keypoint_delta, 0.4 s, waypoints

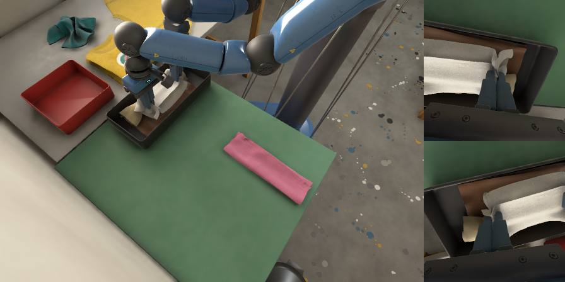R -110 609 567, -10 99 -13, -60 -17 -78, 5. L -190 610 456, -4 100 -6, -60 -7 -79, 5. Base. Camera 1503, 1 88 47, 100 -1 0

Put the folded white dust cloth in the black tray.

R500519488507500510513504518 L500520500497500496503500504 B500500500
